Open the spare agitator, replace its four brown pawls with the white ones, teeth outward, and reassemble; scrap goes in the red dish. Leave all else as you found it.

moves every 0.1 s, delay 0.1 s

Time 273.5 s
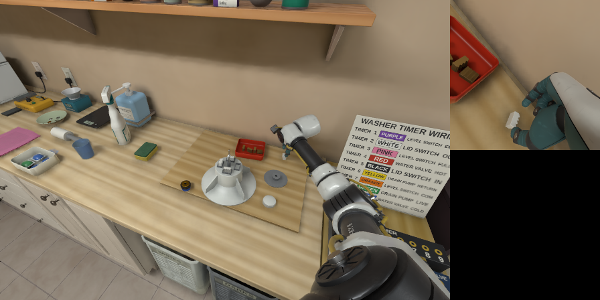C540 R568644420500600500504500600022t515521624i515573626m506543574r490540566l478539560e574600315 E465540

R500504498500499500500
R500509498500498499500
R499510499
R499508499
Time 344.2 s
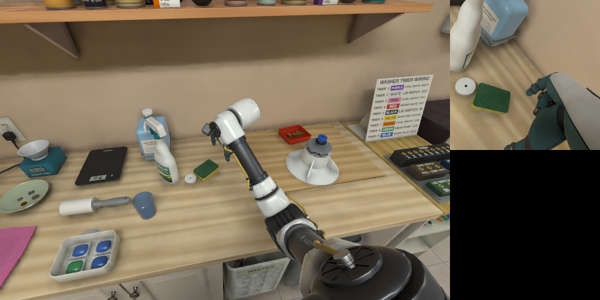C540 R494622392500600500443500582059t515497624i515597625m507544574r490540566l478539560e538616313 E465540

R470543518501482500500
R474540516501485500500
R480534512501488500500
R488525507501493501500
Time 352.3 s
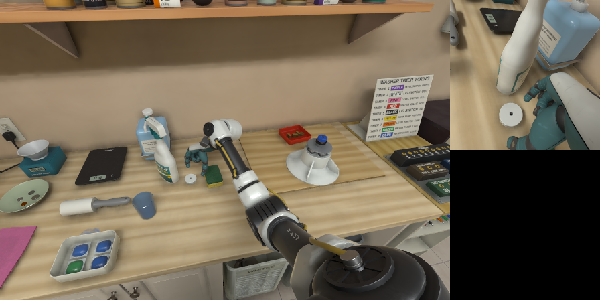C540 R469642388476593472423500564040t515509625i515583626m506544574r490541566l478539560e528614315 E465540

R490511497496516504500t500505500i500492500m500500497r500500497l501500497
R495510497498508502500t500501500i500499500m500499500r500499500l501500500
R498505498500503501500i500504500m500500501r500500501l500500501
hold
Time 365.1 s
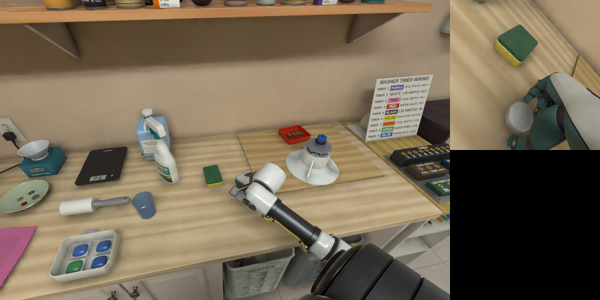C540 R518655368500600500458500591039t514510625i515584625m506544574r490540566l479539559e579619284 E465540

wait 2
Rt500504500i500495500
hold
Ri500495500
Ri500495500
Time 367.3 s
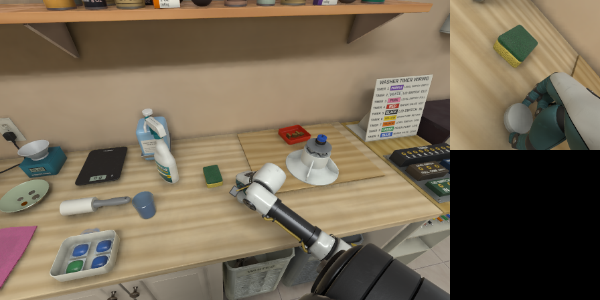C540 R518654368500600500458500591028t515514624i515571626m506544566r490540559l479540553e579619284 E465540

R505468506500504500500t501507499i501493498
R512459511500510500500t501506500i501494499m500501499r499502499l500501499
R521460518500519500500m500501501r499501500l500500501
R527466523499525500500t500508500i501493499l500500501
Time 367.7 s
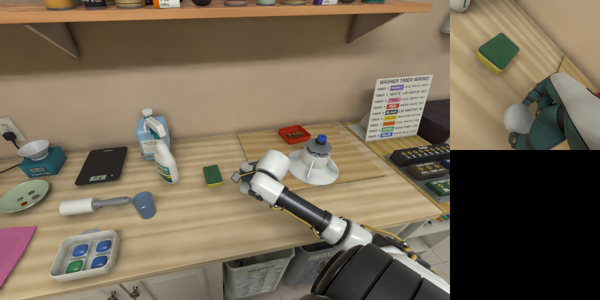C540 R522641371500600501467499594029t515514624i515572625m506544564r490542557l478541552e586611291 E465540

R530472526499529500500t500509499i501491498
R532476527500530500500t500511499i501490498m500500499r500501499l500500499
R533478527501530500500t500512499i501489498m500500498l500501499
R535478526500530499500t501513498i502488497
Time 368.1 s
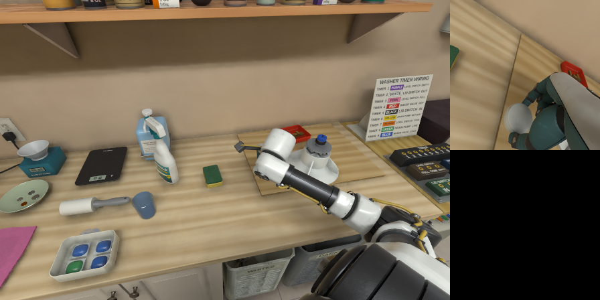C540 R537629384499600500513500599029t515514625i515571625m506545564r490543557l478541552e590598302 E465540

R536478524500530499500t501514498i502487497l501500499
R536479523500530500500r500500499
R537479521500530500500
R539479519500530499500
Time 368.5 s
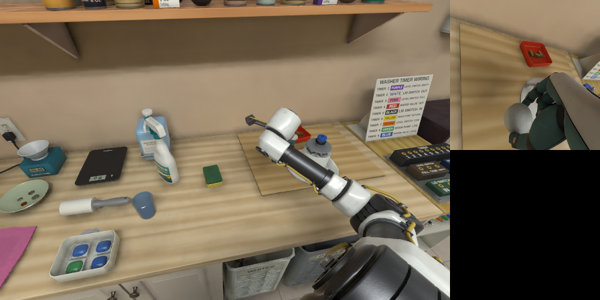C540 R553621394499600500554501584029t515514624i515571625m507545563r490543556l478542551e584598309 E465540

R540479517500530499500
R540479516500530499500
R541479514500529499500
R542479512500529499500
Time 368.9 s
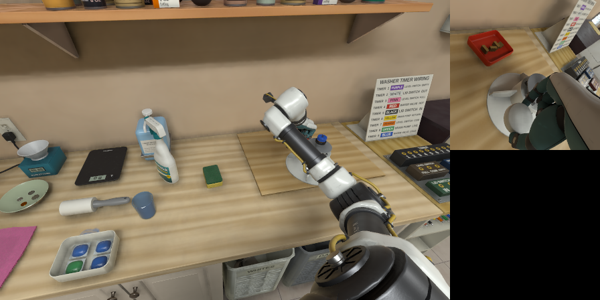C540 R570613401499600500584501554029t515514624i515571625m507545563r490543556l478541551e574597317 E465540

R543479511500529499500
R543480510500528499500
R541484509500522499500
R536489507500514499500
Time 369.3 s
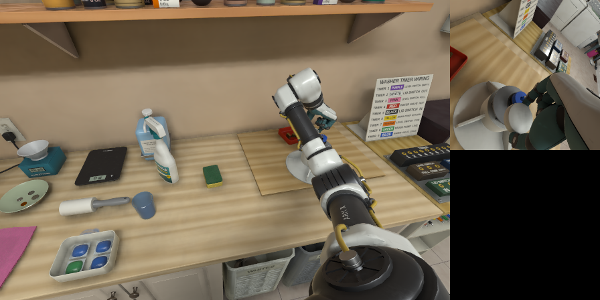C540 R587605406499600500598501519029t515514624i515571625m507545563r490543556l478541551e565589326 E465540

R525497504500507499500
R512504501
R503504499
R500501499
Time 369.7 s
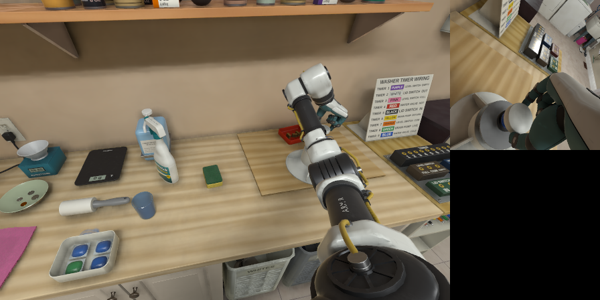C540 R594606407500600500599500513029t515514624i515571625m507545563r490543556l478541551e564586328 E465540

hold
hold
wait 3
R500497496
hold
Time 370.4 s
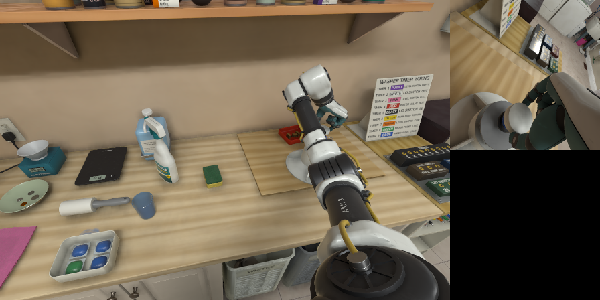C540 R594606408500600500599500513029t515514624i515571625m507545563r490543556l478541551e564586328 E465540

hold
hold
R502501497501501500500
R504503496
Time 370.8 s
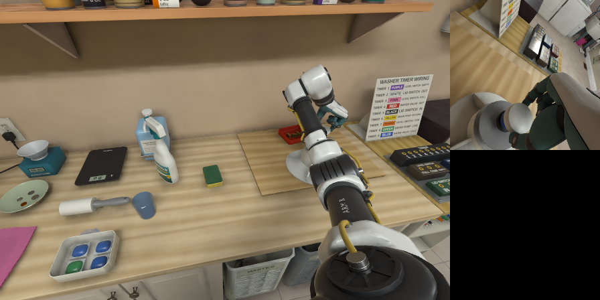C540 R595606407500600500599500513029t515514624i515571625m507545563r490543556l478541551e565587328 E465540

R504503497500501500500
R501502498
R499502498
R499502498
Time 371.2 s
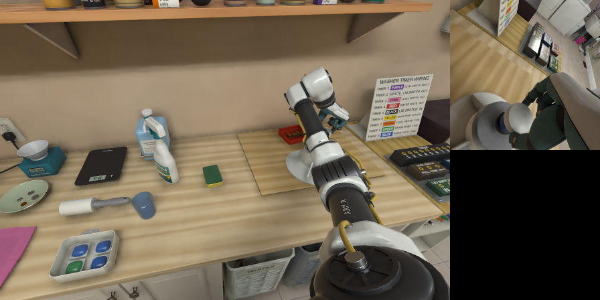C540 R596608407500600500599500512029t515514624i515571625m507545563r490543556l478541551e566587327 E465540

R499501498
R500500498
hold
Rt502514498
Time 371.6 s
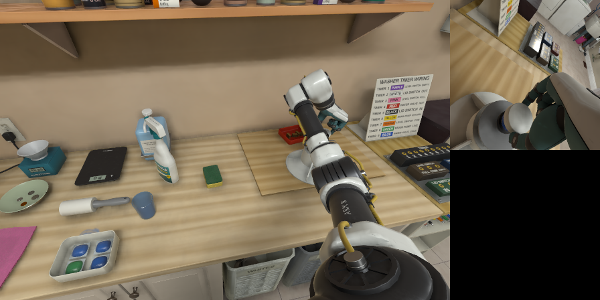C540 R596609407500600500599500512029t515514624i515571625m507545563r490543556l478541551e566588327 E465540

R499498498
hold
hold
Rt502524495i502477494m500500501r500500501l500500501
R499499498t504539489i505465486
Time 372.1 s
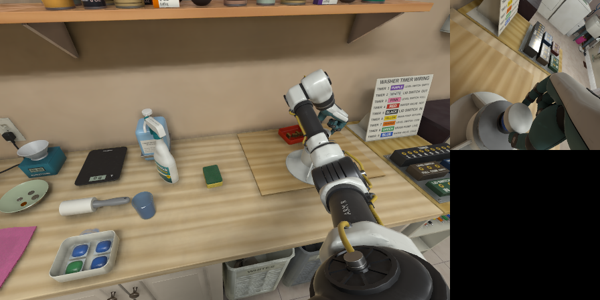C540 R596609407500600500599500512028t516515624i515571625m507545563r490543556l478541551e566588327 E465540

Rt504543485i507460482
Rt503536490i506466487m500500499r500501499l500500499
Rt502527494i504474492m500501498r500501498l500501498
Rt501519497i503480495
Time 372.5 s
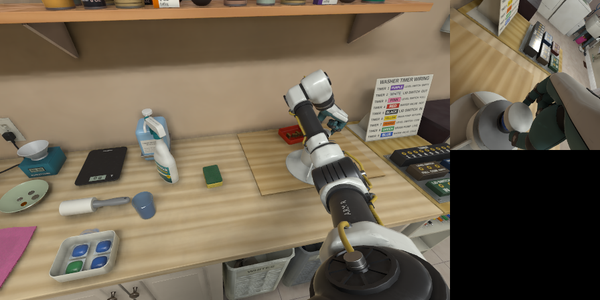C540 R596609407500600500599500512027t516516624i515571625m506545563r490543556l478542551e566588327 E465540

hold
Rt501520496l501500501
hold
R500499498
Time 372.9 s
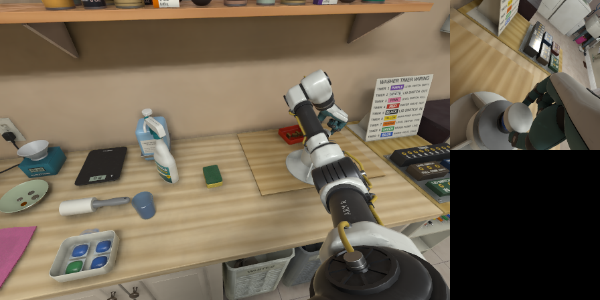C540 R596609407500600500599500512028t516515624i515571625m506546562r490543555l478542550e566588327 E465540

R500500498
R500500498
R499501498
R499502498
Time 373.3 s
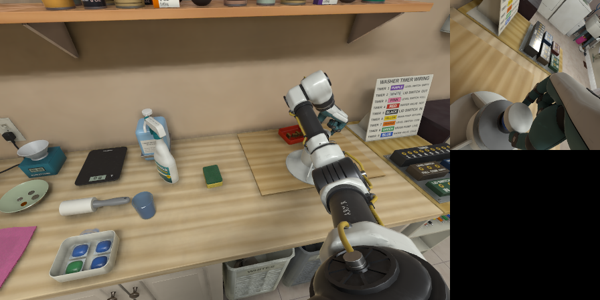C540 R596610407500600500599500512028t516515624i515571625m506546562r490543555l478542551e567588326 E465540

R499502499
R500502499
R500503498t501524495i503476493m500499501
Rt502529493i504472490
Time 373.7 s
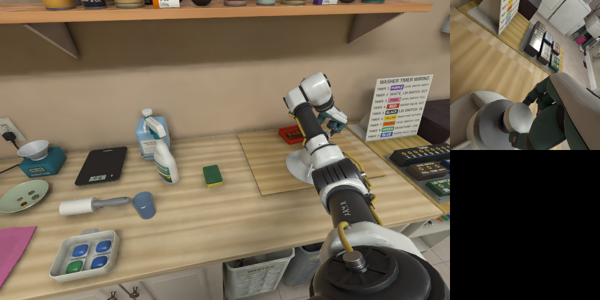C540 R596611407500600500599500512028t515515624i515571625m506546562r490543555l478542551e567588326 E465540

R499503499t502533491i505469488
R499503499t502537489i506465486
Rt503542487i507463484
Rt504543485i507461482
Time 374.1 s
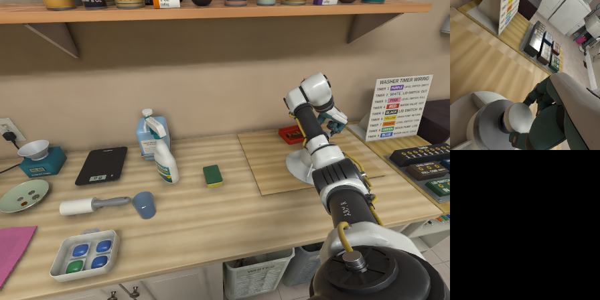C540 R596611407500600501599500512027t515516624i515570625m507545563r490543555l478542551e567589327 E465540

hold
R499504499
R499505499
R499506499
R499507499
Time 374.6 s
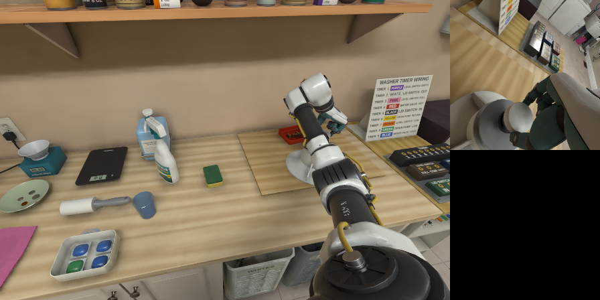C540 R597611407500600501599500512026t514516624i516570625m507545563r490543555l478542551e567589327 E465540

hold
hold
hold
R499503499
R499500499
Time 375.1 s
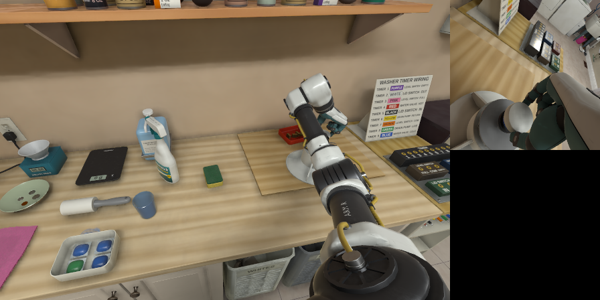C540 R597612407500600501599500512026t514516624i516570625m507545563r490543555l478542551e567589327 E465540

R499498500
R499497499
R499497499
hold
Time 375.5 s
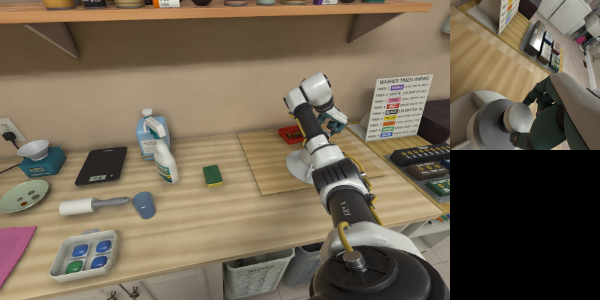C540 R596611407500600500599500512027t514516624i516570625m507545563r490543555l478542551e567588326 E465540

hold
R499496499
Rt506543485
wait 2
R499495498t503523496i502479494
R500493499t499500500i500499500
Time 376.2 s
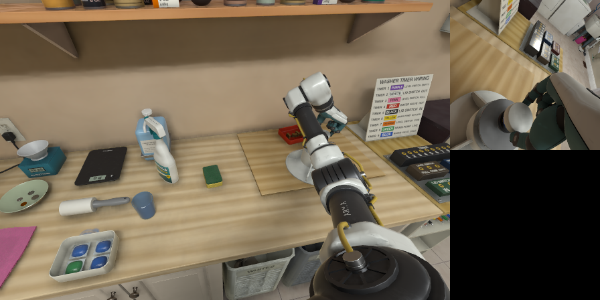C540 R596611407500600500599500512027t514516624i516570625m507545563r490543555l478542551e566589326 E465540

Rt500498500i501502500
R499494498t500497500i501504500
Rt501493499i500510500m500499503r500499502l500499501
Rt501488499i499518500m500500506r500498506l501497503
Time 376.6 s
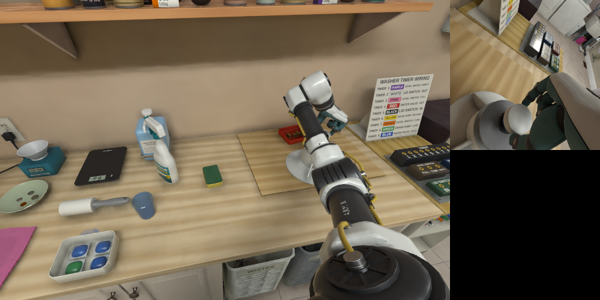C540 R596610407500600500599500512033t514512624i516574625m507545563r490543555l478542551e566588326 E465540

Rt501492500i499513500m500500506r500499504l501498506
Rt501497501m500500506r500497504l500500504
Rm500499505r500498504l500499503
R499499498t500501500m500499504l500500502
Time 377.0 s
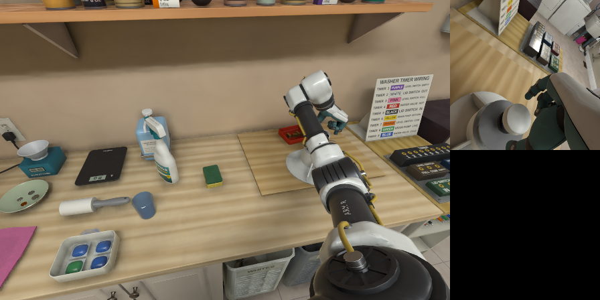C540 R596610407500600500599500512049t515503624i515589625m507544571r490540561l478540556e566588326 E465540

Rt500501500
Rr500500502l500500502
hold
hold
R500491498r500501501
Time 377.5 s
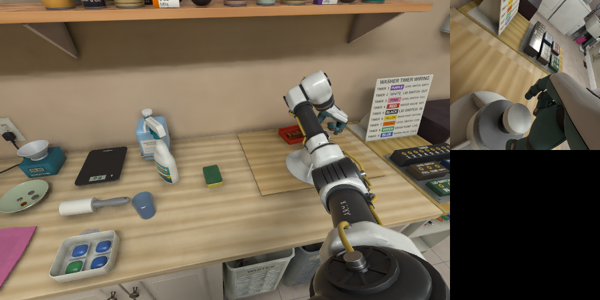C540 R596610407500600500599500512047t515504625i515589625m506543574r490539565l478539559e566588326 E465540

R500483498t500494500i500507500
R501474499500496500500t500490500i500510500
R503471500499493500500t500492500
R512473497499497500500
